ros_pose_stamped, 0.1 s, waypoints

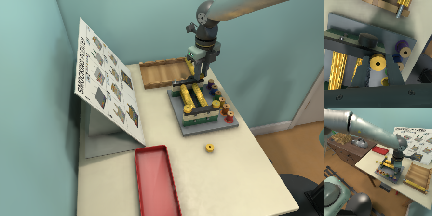R 476 -359 102, 0 0 -100, -93 -38 0, 24. Camera 761 275 612, -15 -69 -71, -98 22 -1
pose: {position: {x: 0.4758, y: -0.3587, z: 0.1015}, orientation: {x: 0.830, y: -0.558, z: 0.001, w: 0.000}}
gripper: {position: 0.0245}

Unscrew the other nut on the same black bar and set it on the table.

pose: {position: {x: 0.4757, y: -0.3587, z: 0.1024}, orientation: {x: 0.994, y: -0.109, z: 0.001, w: 0.000}}
gripper: {position: 0.0000}
